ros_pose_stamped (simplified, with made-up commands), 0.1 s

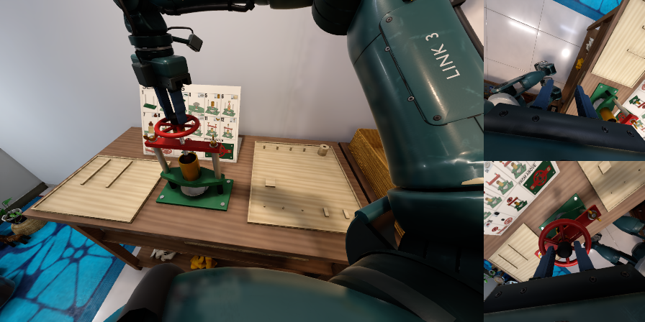R 495 -34 291, 0 -1 -100, -85 -53 0, 36. L 326 271 301, 0 0 -100, 91 -41 0, 42. Base. Head -24 42. Camera 106 -34 466, 68 -30 -67, -41 -91 0
right_pose: {position: {x: 0.4954, y: -0.0340, z: 0.2909}, orientation: {x: 0.874, y: -0.487, z: 0.004, w: 0.005}}
right_gripper: {position: 0.0365}
left_pose: {position: {x: 0.3263, y: 0.2708, z: 0.3007}, orientation: {x: 0.840, y: 0.543, z: 0.000, w: 0.001}}
left_gripper: {position: 0.0417}
base: {forward: 0.0000, left: 0.0000, turn_left: 0.000}
head: {pan: -0.417, tilt: 0.732}

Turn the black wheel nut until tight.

right_pose: {position: {x: 0.4955, y: -0.0340, z: 0.2909}, orientation: {x: 0.966, y: -0.257, z: 0.001, w: 0.008}}
left_pose: {position: {x: 0.3259, y: 0.2708, z: 0.3009}, orientation: {x: 0.840, y: 0.543, z: 0.001, w: 0.001}}
